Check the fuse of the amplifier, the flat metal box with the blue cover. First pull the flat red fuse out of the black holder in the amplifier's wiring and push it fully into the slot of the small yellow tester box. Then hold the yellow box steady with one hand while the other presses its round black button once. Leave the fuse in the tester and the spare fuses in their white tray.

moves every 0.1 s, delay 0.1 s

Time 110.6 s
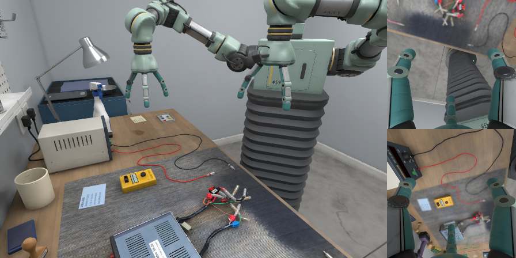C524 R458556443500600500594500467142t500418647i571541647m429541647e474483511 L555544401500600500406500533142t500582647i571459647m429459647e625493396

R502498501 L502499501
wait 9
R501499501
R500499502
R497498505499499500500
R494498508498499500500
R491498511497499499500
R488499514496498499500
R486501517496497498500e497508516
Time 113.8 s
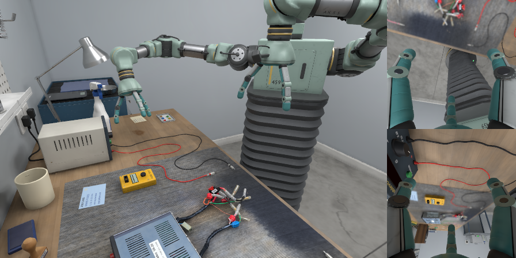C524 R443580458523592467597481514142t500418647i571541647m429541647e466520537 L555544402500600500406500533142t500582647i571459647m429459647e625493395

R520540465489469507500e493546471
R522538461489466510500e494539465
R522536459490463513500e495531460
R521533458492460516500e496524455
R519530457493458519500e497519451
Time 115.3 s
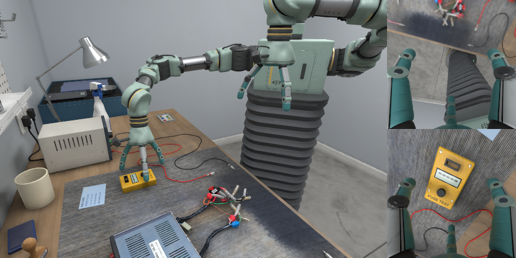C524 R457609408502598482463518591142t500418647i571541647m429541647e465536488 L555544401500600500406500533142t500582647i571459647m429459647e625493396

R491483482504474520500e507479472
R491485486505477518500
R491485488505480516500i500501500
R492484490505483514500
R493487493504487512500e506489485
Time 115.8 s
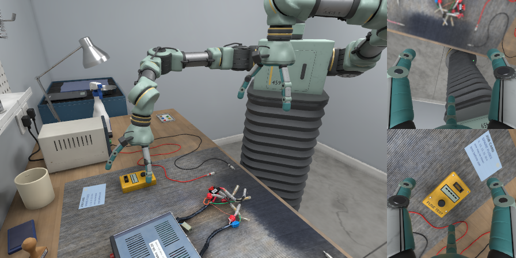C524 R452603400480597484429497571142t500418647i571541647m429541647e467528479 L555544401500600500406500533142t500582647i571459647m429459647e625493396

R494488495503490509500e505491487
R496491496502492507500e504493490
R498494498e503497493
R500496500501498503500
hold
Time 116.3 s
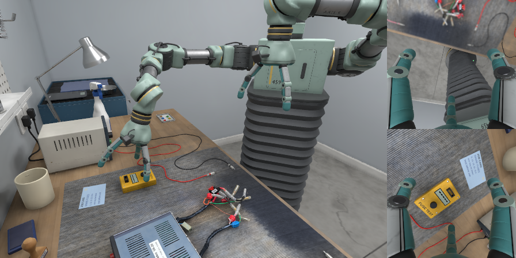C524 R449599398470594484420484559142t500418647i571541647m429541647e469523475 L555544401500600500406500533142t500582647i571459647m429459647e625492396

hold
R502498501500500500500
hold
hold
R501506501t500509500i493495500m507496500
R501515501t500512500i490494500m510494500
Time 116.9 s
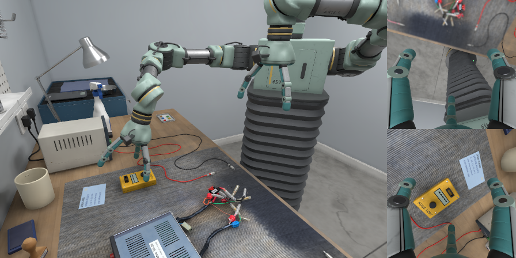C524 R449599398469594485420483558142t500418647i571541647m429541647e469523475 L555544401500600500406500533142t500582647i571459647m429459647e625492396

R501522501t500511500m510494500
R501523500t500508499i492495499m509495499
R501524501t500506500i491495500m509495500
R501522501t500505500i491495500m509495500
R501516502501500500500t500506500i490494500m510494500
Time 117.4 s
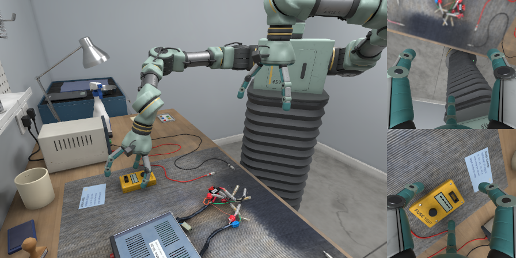C524 R449608398469594485421483558112t500435647i555532647m445531647e469528474 L555544401500600500406500533142t500582647i571459647m429459647e625492396

Rt500507500i491495500m510494500
Rt500508500i491494500m510494500
R502499501t500508500i490494500m510494498
Rt500508500i490494496m506496498
Rt500508500i496498500m501500500
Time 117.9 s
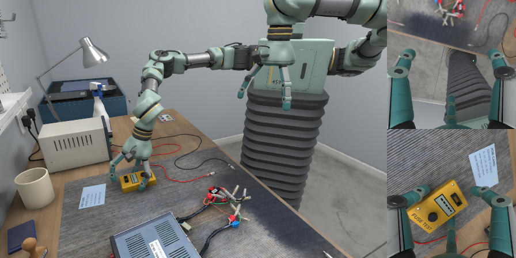C524 R449612398469594486421483558083t500446647i541524647m460523646e470530473 L555544401500600500406500533142t500582647i571459647m429459647e625492396

Rt500508500i496498497m498501501
Rt500500499i494497500m509495499
R501498501t500507499i483490496m522487494
Rt500515498i475486492m531481488
Rt500522497i478487491
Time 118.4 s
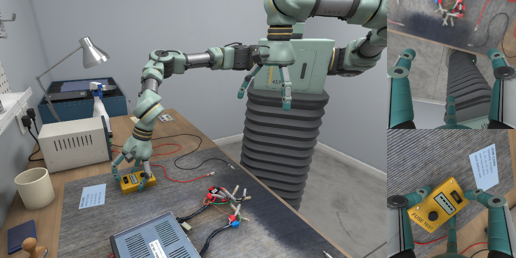C524 R449612398469594486420483558066t500448646i527516643m468522645e470530472 L555544401500600500406500533142t500582647i571459647m429459647e625492396

Ri485492493m519481491
R502497501t500523496i486492494m518481492
R503496502
Rm517480491
hold
Rm517478491
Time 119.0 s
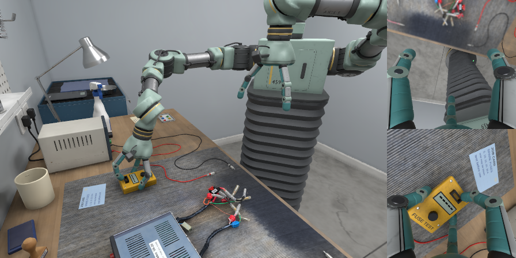C524 R449611398469594486420483558063t500448646i525514643m469522644e470530473 L555544401500600500406500533142t500582647i571459647m429459647e625492396

hold
hold
R501489501t500521497i489491495m518478491 L509499498500498503500
R502479500 L517499495501496506500
R505464500m518477490 L529499492501493511500
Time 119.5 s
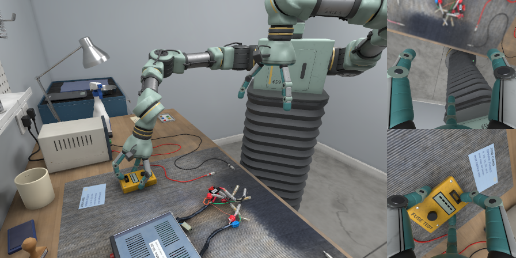C524 R449610398469594486421483558063t500448646i524514642m468521644e470530473 L556544401499600500405499532142t500582647i571459647m429459647e626493395

R512456499500503500500t500523496i490492495 L537499489502491513500
R531459494500512500500t500524496i494496497m517476490 L542499487502489515500
R552469489500521500500t500519498i500500501m514477492 L543499487502489516500
R568483485500528500500t500512499i509506504m508481495 L542499487502489516500
R575491484500531501500t500508499i514508505m505486497 L542499487502489516500
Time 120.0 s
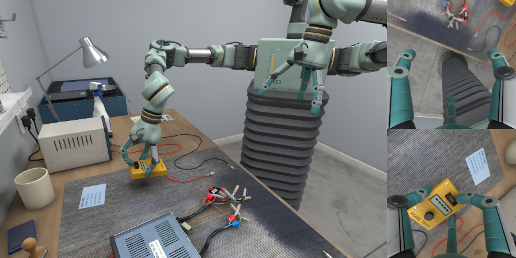C524 R460596396468594490430483569058t500448646i519509640m468520644e471521471 L570544396479598501404479519142t500582647i571459647m429459647e648500387

R577496484500533500500t500506500i507506503m502491499 L542499487502489515500
R578498484500533500500t500515499i495499498m509488497 L542499487502489515500
R578499484500533500500t500523497i483492492m519483492 L542500488502489515500
R578499484501532500500t500524496i483491492m521481490 L542500488502489516500
R578498483500532500500t500525496i488493491m521479486 L542500488502489516500
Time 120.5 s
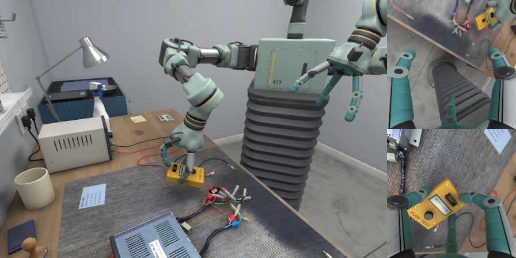C524 R491595389466594506469483593062t500448646i522513642m466520645e484520451 L587544390457590498410457503142t500582647i571459647m429459647e675511386

R578498483500532500500 L542500488502489516500
R578498484500533500500 L542500488502489515500
R577498484500533500500t500524496i489492493 L540500488502489515500
R576499484500533499500 L537500489501490514500
R576499485500532499500 L532500491501491512500
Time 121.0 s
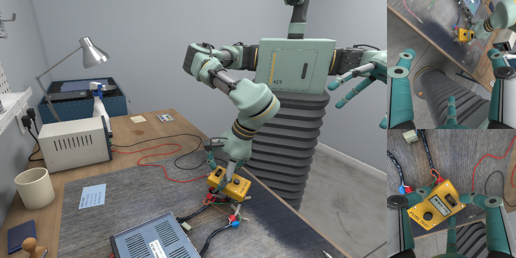C524 R524595382473594521515482597062t500448646i522513640m466520642e506522432 L604544384439579492422438488142t500582647i571459647m429459647e701524395

R576500485499532500500i490492493m520480490 L524499493501493510500
R573503486499531500500 L517499496501495507500
R558515489499525500500 L510499498
R540527493500518499500
R521534497i489494494m519479490 L500498501
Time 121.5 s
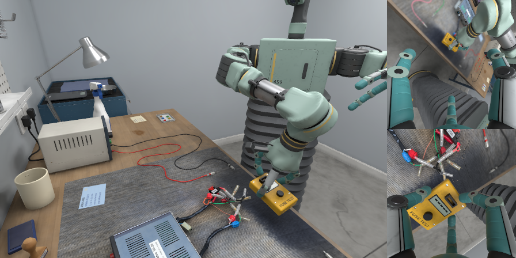C524 R554598376484594530554483582062t500448646i523511640m466520642e531528421 L613544381431571487432430481142t500582647i571459647m429459647e715529405

R508533500
R502526501499501500500 L498498502500500500500
R499518502
R500511502i488494494m519478490
R500507502t500517497i503503502m511479493
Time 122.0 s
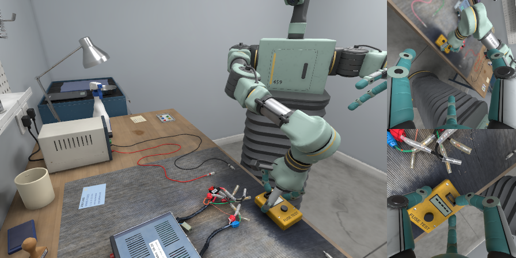C524 R557609375486594531559483579056t500449646i516508636m467521642e538538420 L612544381430571487432430481142t500582647i571459647m429459647e716529405

Rt500512499i509506505m508484496
Rt500508499i512508505m505488497
Rt500506500m504491498
Rt500504500i507504501m503493498
Rt500511499i498499498m508488496
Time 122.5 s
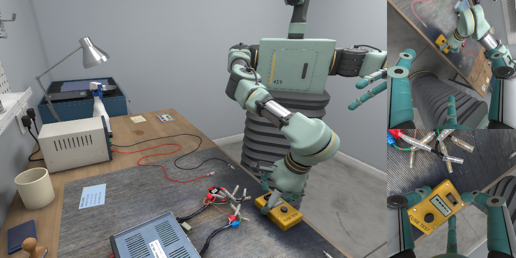C524 R558611375486594530559483579065t500448646i525514641m466522643e539539420 L613544381430571487432429481142t500582647i571459647m429459647e716529405

Rt500519497i488493494m517483492
Rt500524496i483490492m521480490
Rt500524496m521479490
Ri496498490m517480483 L498497503
Rt500517499i503502495m512483487
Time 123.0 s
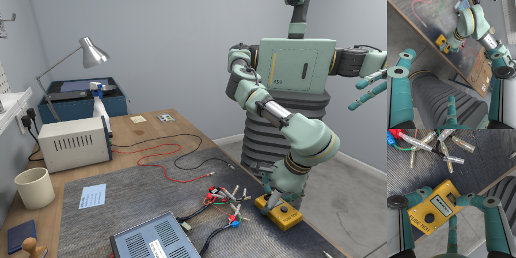C524 R558611375486594531559483579056t500450646i516509635m468522642e539539420 L612544381430571488432429481142t500582647i571459647m429459647e716529405

Rt500514499i506504497m509486490
Rt500512499i507505501m507489494
Rt500518498i502501500m509487494
Rt500525495i493496495m514482491
Rt500531493i487493492m520479488
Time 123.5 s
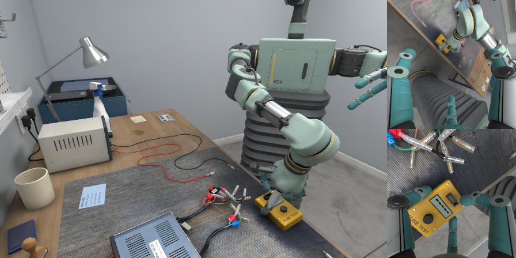C524 R558611375486594531559483579061t500449647i522512631m468522636e539539420 L612544381430571487432429481142t500582647i571459647m429459647e715529405

Rt500519497i494497497m513486494
Rt500502500i505503504m502497500
Rt500497501i511506506m497499502
R499497503t500496500i510506504m496500503
R499496503t500496501i508504502m496500505
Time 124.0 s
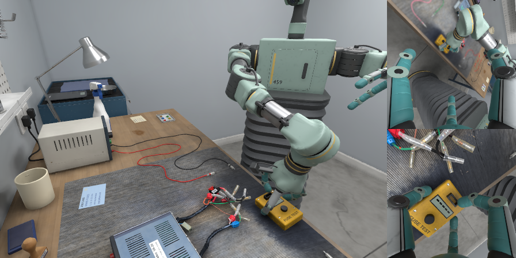C524 R558611375486594531559483579062t500448647i520512631m468525637e539539420 L612543381430571487432429481142t500582647i571459647m429459647e715529405

R499494502t500491501i509505507m492503509
R499491502t500488500i513507513m486505507
R499485502t500490499i519511512m488504504
R499479503t500495498i518511508m493501501
R499474503t500500499
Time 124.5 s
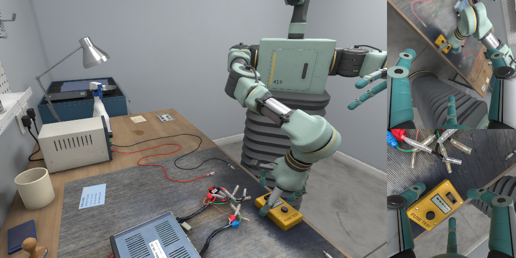C524 R558609375486594531559483579091t500436648i536521643m454529646e538538420 L612544381430571487432429481142t500582647i571459647m429459647e715529405

R499474503t500503499m499499500
Rt500505500
Rt500506500
R500497502t500506500
Rt500505500
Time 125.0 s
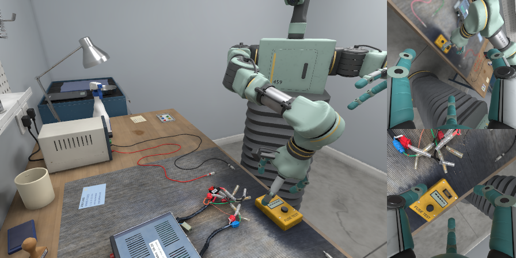C524 R557601375486594531559483579099t500440646i548528646m451528646e536532420 L612543381430571487432429481142t500582647i571459647m429459647e715529405

hold
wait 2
R499499503
R498499504
R497499504
hold
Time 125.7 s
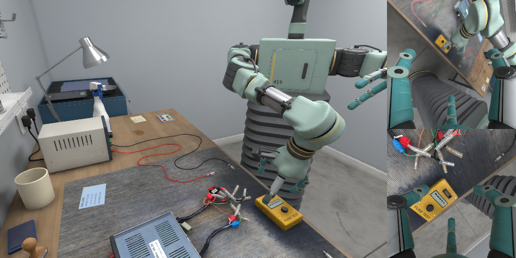C524 R557601375486594531559483579096t500444646i548528646m451528646e536532420 L612544381430571487432429481142t500582647i571459647m429459647e715529405

hold
hold
R495495504500493500500t500503500i496497500m504498500
R489491506500485500500i495497500m505497500
R481486509500474500500t500503500
R474483511499467500500t500502500i495497500m504497500e471482508
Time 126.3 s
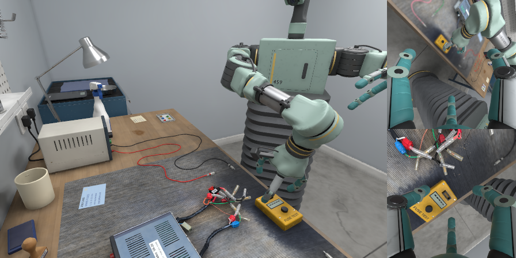C524 R556600376484594530554483583090t500446646i546526646m454527646e534531421 L612544381430571488432429481142t500582647i571459647m429459647e715529405

R469482513497462498500t500503500i495497500m504497500e459482513
R466484514493461496500t500505500m504497500e447486519 L497499502
R464488515489463492500t500505500i496498499m505498500e435490529 L485503502
R462491516485466488500t500505500i496498497m505498498e426497539 L469508502
R461496516482468484500t500505500i494496494m504498497e422507549 L447517503
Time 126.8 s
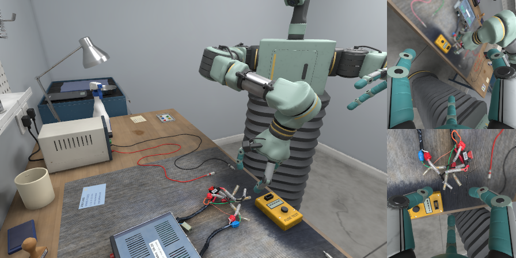C524 R543594380476596513505488599078t500452646i539523646m460523646e515524427 L611544381430571487432429481142t500582647i571459647m429459647e714530404

R460498516480470482500t500505498i495497494m505497494e422518558 L431522503
R460500516480470481500t500505496i495497494m504497494 L422526503
R460500516479471481500t500505494i496498494m504497494 L419526503
R461501516479471481500t500505494i496498494m504498494 L419527504
R462502516478472481500t500505494i496498495m504498494 L420527504
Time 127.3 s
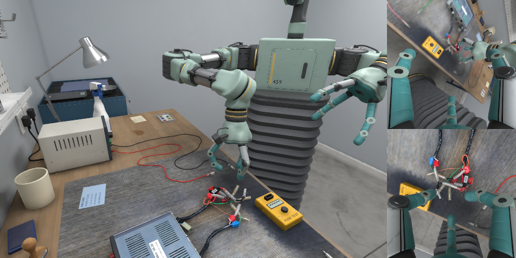C524 R528594384502598480462519590059t500460643i531518637m468518639e483530452 L584553381431571488431430481142t500582647i571459647m429459647e691534390

R464507514476475480500t500504495i496498497m504498495 L420526504
R467513513474479478500t500503496i496498499m504498497 L420526503
R472521511472485476500t500503497i496497500m504498499 L420526503
R477526509471491475500t500503497i496497500m504497500 L421526502
R482528506472497477500t500504498i496497500m504497500 L428524502
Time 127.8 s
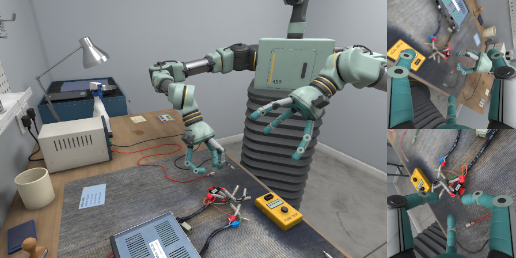C524 R514598389542580457447560560046t500466635i525515633m474515633e468544482 L550565382431571488431430481142t500582647i571459647m429459647e659540384

R486526505475500479500t500504499i495498500m504497500 L438521502
R491522504480501483500i495498500m505498500 L452516502
R495516503485501487500t500503500i495498500m504498500 L465511501
R498509502t500506500i496497500m504498500 L480506500
Ri496497500m504497500 L492502500500499501500
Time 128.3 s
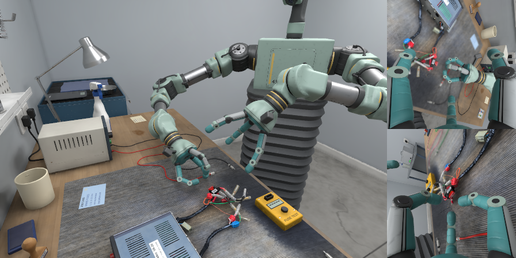C524 R509607391561549438466587535034t500471633i519511633m479512633e470563497 L526573383431571488431430481142t500582647i571459647m429459647e635545387

Rt500505500i496497500m504497500
Rt500505500i495497500m504498500
Rt500505500i495498500m505498500
Rt500505500i495498500m505498500
Rt500505500i495497500m504497500
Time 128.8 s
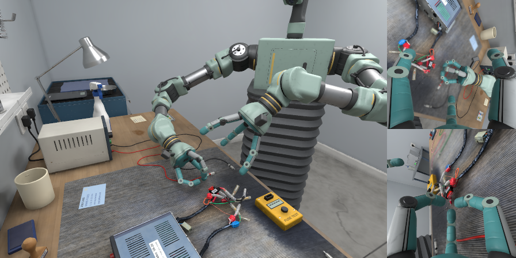C524 R508609391563543435470590531019t500479633i513507633m485508633e471566498 L522574383430571487432429480142t500582647i571459647m429459647e632546387

Rt500505500i496497500m504497500
R503498499t500505500i495497500m504497500 L503499501
R504498499t500505500i495497500m505498500 L504499500
R504498499t500505500m505498500
Rt500505499i498499499m505498499
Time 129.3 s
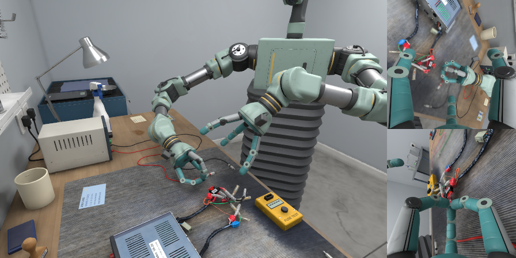C524 R509609391563543435470590531003t500487633i506503633m492504633e471566498 L522575383430571487432429480142t500582647i571459647m429459647e633546387

Rt500506500m504498499
Rt500506499
Rt500502498i495498497m504498497
Rt500502497i494497496m506496496 Lt500499500
Lt500482507i493504504m507504504
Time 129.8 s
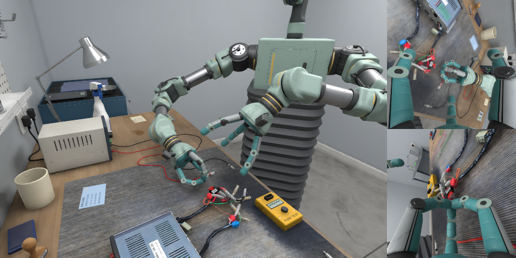C524 R509609390563543435470590531000t500492633i506503634m493504634e471566497 L522575382430571487432429480142t500582647i571459647m429459647e633546387

Rt500503498 Lt500450510i473513509m523514509
Rm506497496 Lt500420501i453523510m543525510
Lt500407479i454522506m543526506
Lt500434475m536522501
Lt500468482
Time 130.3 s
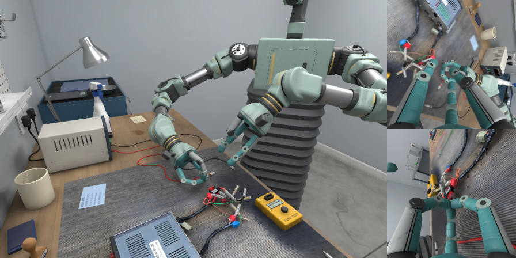C524 R509609390563543435470590531000t500492633i506503634m493503634e471566497 L522575382430571487432429480038t500488645i527480657m469483657e633546387

Lt500490492i491505498m507504499
Lt500501500i493505496m506503496
Lt500508505i493507485m505502486
Lt500522512i497505467m506503467
Lt500522511i505501459m497498458
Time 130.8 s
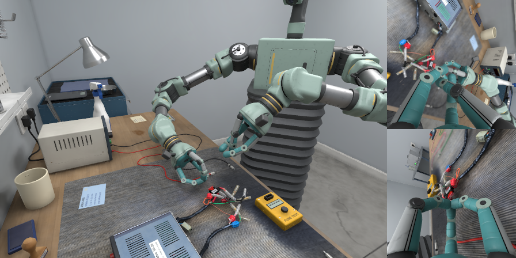C524 R509609390563543435470590531000t500492633i506503634m493503634e471566497 L522575382430571487432429480017t500475636i509492647m489495647e633546387

Lt500520508i509497468m493496471
Lt500517508m497495483
Ri495498496 Lt500510504i503497497m498497493
Li501499498
Rt500488505 Lm499499497
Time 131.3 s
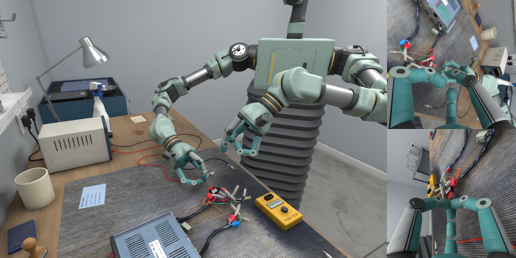C524 R509609390563543435470590531000t500492633i506503634m493503634e471566497 L522575382430571487432429480010t500498646i517490611m485491610e633546387

Rt500484506i494498496
hold
Ri494499497
hold
hold
hold
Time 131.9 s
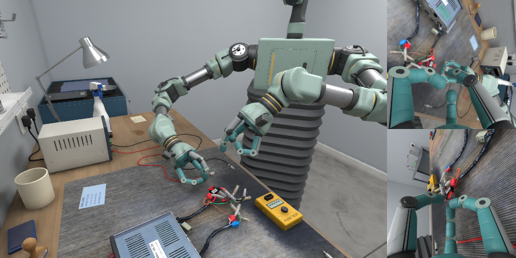C524 R509609390563543435470590531009t500476639i506501634m493502634e471566497 L522575382430571487432429480010t500499647i516490608m484491608e633546387

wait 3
R503502498499500500500 L496509500
R505506496 L489521499
R507510494 L480537497500501500500
R507510493 L475547496
R508509492 L477550497
R510507492 L483547498499500500500
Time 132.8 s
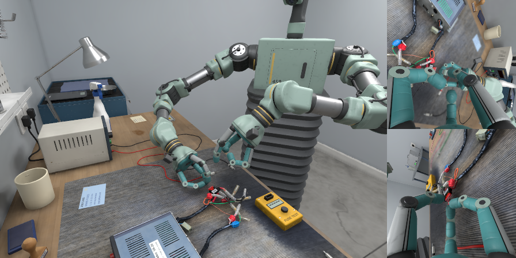C524 R510611389563542435470591530009t500476639i506501634m493502634e472568495 L518583382430571488432430480010t500499647i516490608m484491608e628552390

R509505493 L492538499
R508503494 L498529500
L501517500
hold
L501501501
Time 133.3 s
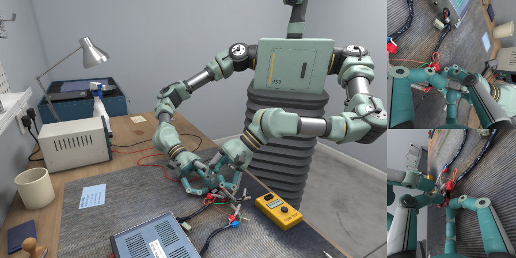C524 R513614385563542435470591530009t500476639i506501634m493502634e474570492 L512601381430571488432430481010t500500647i516490608m484491608e623561395

R502499501500500499500
hold
hold
hold
Rt500515494i497501499m503500499 L502501501
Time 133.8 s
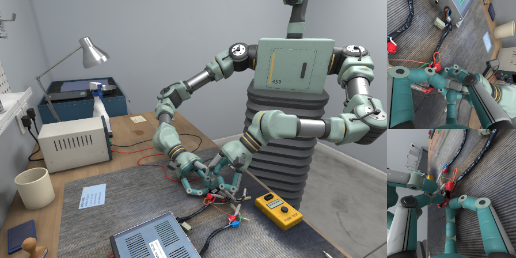C524 R513614385563542435471591530009t500476639i506501634m493502634e474571492 L512602381430571487432429481010t500500647i516490608m484491608e623561395

R501497501 L501504501
Rt500509493i495500497m504499497 L501508501
Rt500511491i489495491m511494491 L501510501
R501498501498500499500t500515487i482490482m519490482 L502511501
R501497501497501498500t500519485i477487476m523488476 L502510500
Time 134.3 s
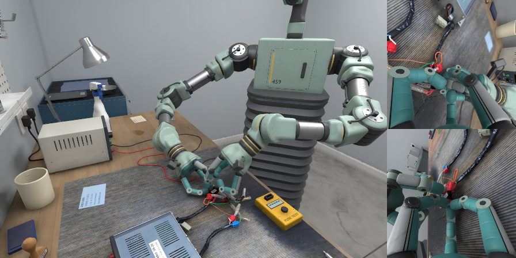C524 R513614385563542435471591530001t500486633i505502633m494502633e474571492 L512605381430571487432429481010t500500647i516490608m484491608e623563396

R502495500496501497500 L502507500
R502494500496500497500 L501505501
R501496500497500497500
R501497501
R501498501i478487477
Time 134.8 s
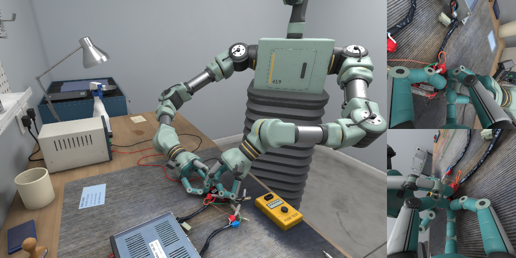C524 R513613385565536433475593526000t500487632i504503633m495503633e475573493 L512608381430571487432429481010t500500647i516490608m484491608e623565397

hold
hold
L502502501
L502505502
L502508502
L503508502
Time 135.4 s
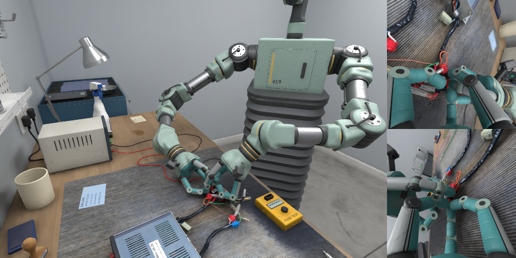C524 R513613385565535432476594526000t500487632i504503633m495503633e476574494 L512609381430571487432429481010t500500647i516490608m484491608e623565397

L505506503
L507503503
R501498501 L507500503
R500498502
R500497503
